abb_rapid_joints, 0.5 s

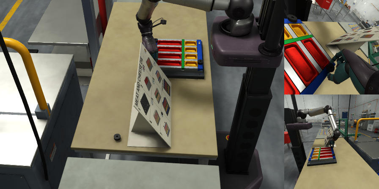R joints 8 83 -37 78 -116 -79 -1, 426 -165 919, -1 0 -100, -36 93 0, 22, tips 8 21 124, 16 71 125, 7 44 64, -10 41 57, -22 41 52. Torso joints 930. Base. Camera 324 1269 2058, 9 -71 -70, -100 -9 -3
MoveAbsJ [7.5,82.7,-37.3,78.5,-116.5,-78.5,-1.1], vmax, fine, tool0;
g_MoveTo 21.8;
Set_thumb [8.2,20.9,123.6];
Set_index [15.8,71.5,125.1];
Set_middle [6.6,44.0,64.3];
Set_ring [-9.6,41.3,57.3];
Set_little [-22.0,40.8,51.8];
Set_torso [929.5];
Set_base [0.0,0.0,0.0];

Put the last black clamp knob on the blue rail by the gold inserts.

MoveAbsJ [6.2,79.6,-38.1,80.8,-116.9,-79.7,0.1], vmax, fine, tool0;
g_MoveTo 22.9;
Set_thumb [14.7,19.9,124.4];
Set_index [14.8,74.0,125.1];
Set_middle [6.6,43.2,73.7];
Set_ring [-9.5,40.3,64.0];
Set_little [-21.4,38.9,56.8];
Set_base [-0.1,0.0,0.0];
